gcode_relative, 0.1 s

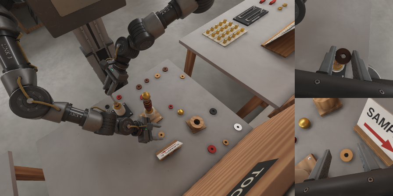R 602 -12 60, 35 62 -71, 87 -49 0, 53. L 359 -110 254, 1 -71 -71, -100 -1 0, 31. Base. Camera 788 -123 756, -48 22 -85, 57 81 -11

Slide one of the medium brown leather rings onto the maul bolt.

T2 G91 G1 X0.2 Y0.1 Z-1.6 A0.0 B0.0 C0.0 S22.0
